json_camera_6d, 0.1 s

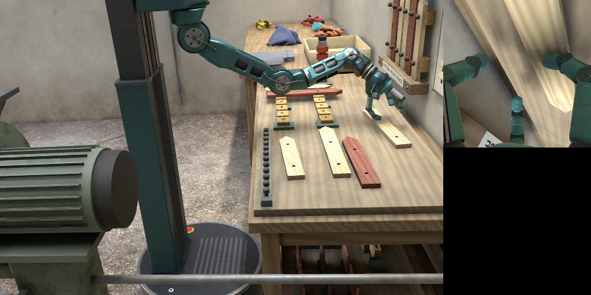R 612 -136 1538, 52 76 40, -51 -10 85, 81, tips 0 -50 152, 40 23 152, -43 25 152. Base. Camera 1401, -9 -91 -42
{"arm": {"position": [0.612, -0.136, 1.538], "rotation": [-0.683, 0.646, -0.340, -0.514, -0.096, 0.852], "gripper": 0.081, "thumb": [0.000, -0.050, 0.152], "index": [0.040, 0.023, 0.152], "middle": [-0.043, 0.025, 0.152]}, "base": [0.000, 0.000, 0.000]}

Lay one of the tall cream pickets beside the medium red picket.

{"arm": {"position": [0.581, -0.139, 1.561], "rotation": [-0.655, 0.629, -0.419, -0.598, -0.092, 0.796], "gripper": 0.085, "thumb": [0.000, -0.049, 0.153], "index": [0.045, 0.026, 0.153], "middle": [-0.043, 0.025, 0.152]}, "base": [0.000, 0.000, 0.000]}
